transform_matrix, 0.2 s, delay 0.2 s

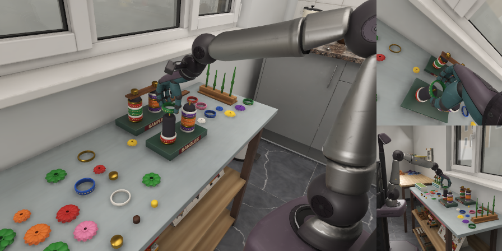R 551 157 171, 0 0 -100, 97 26 0, 49, tips 16 13 124, 21 77 125, 4 78 125, -12 71 122, -27 74 110. Base. Camera -56 505 536, 69 -49 -53, -54 -84 8
matrix: -0.257 0.966 0.003 0.551 0.966 0.257 -0.002 0.157 -0.002 0.003 -1.000 0.171; gripper: 0.049; thumb: 0.016 0.013 0.124; index: 0.021 0.077 0.125; middle: 0.004 0.078 0.125; ring: -0.012 0.071 0.122; little: -0.027 0.074 0.110
base: 0.000 0.000 0.000

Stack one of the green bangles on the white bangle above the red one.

matrix: -0.257 0.966 0.003 0.551 0.966 0.257 -0.002 0.158 -0.002 0.003 -1.000 0.131; gripper: 0.034; thumb: 0.015 0.016 0.124; index: 0.021 0.076 0.124; middle: 0.004 0.076 0.125; ring: -0.012 0.072 0.122
